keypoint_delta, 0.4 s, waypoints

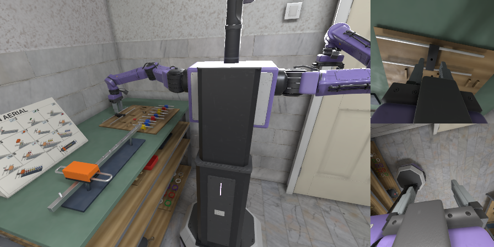R 685 249 896, 0 100 0, 96 0 -28, 94. L -514 471 1202, 0 100 0, 33 0 94, 41. Base. Camera 1315, -2 45 89, 100 5 0

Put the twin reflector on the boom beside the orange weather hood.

R500500500 L500534499500501500499501500 B500500500
